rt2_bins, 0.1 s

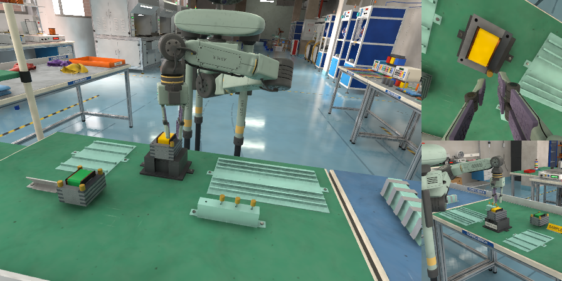R 646 -41 162, 2 2 -100, -43 90 1, 22. Base. Camera 1325 186 466, -90 -14 -42, -18 98 6

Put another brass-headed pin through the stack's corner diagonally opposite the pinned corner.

0 138 140 128 127 128 138 209 128 128 128
